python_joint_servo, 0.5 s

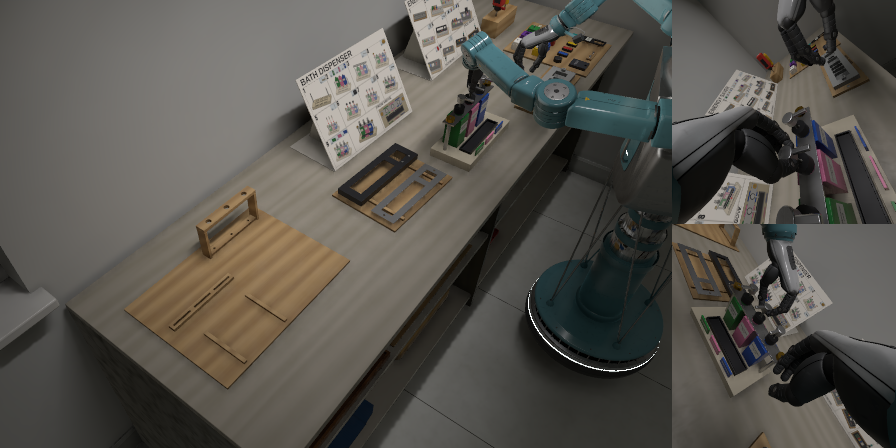R joints 110 53 -99 126 -118 70 -111, 478 -169 223, 0 0 -100, 98 20 0, 15, tips 15 32 125, 24 62 126, 6 62 126. L joints 91 4 -74 45 101 -65 -43, 614 -35 195, 1 -5 -100, -22 97 -6, 12, tips 15 -34 123, 23 -62 125, 5 -61 125. Torso joints 295. Base. Camera 377 1516 1139, 28 -64 -72, -91 -41 1
right.servo_j([1.922, 0.919, -1.731, 2.205, -2.053, 1.220, -1.945])
right.gripper.move(0.015)
right.move_thumb(0.015, 0.032, 0.125)
right.move_index(0.024, 0.062, 0.126)
right.move_middle(0.006, 0.062, 0.126)
left.servo_j([1.583, 0.068, -1.295, 0.777, 1.755, -1.128, -0.759])
left.gripper.move(0.012)
left.move_thumb(0.015, -0.034, 0.123)
left.move_index(0.023, -0.062, 0.125)
left.move_middle(0.005, -0.061, 0.125)
torso.move(0.295)
base.move(0.000, 0.000, 0.000)

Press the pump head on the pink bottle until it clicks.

right.move_thumb(0.015, 0.031, 0.125)
left.servo_j([1.583, 0.068, -1.294, 0.778, 1.752, -1.130, -0.756])
left.gripper.move(0.020)
left.move_thumb(0.015, -0.030, 0.124)
left.move_index(0.023, -0.067, 0.125)
left.move_middle(0.005, -0.065, 0.125)
